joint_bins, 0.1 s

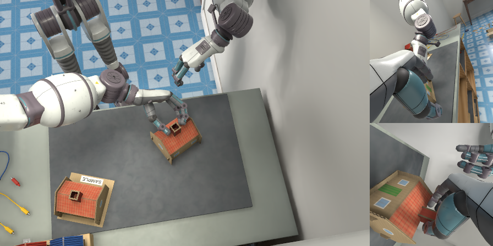R joints 98 26 -128 119 -18 -47 37, 608 100 1002, 90 8 -42, -12 99 -7, 40, tips 21 26 153, 30 86 155, 5 86 155. L joints 23 57 -18 117 99 -74 -50, 481 236 1037, 1 -20 -98, -10 98 -20, 69, tips 21 -13 153, 29 -103 154, 6 -103 154. Torso joints 569. Base. Camera 979 -133 2147, -29 22 -93, 53 85 3

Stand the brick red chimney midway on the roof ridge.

128 128 128 128 128 128 128 90 128 130 128 128 128 128 128 128 128 128 128 128 128 128 128 128 147 128 128 128 128 128 128 128 128 128 128 128 128 128
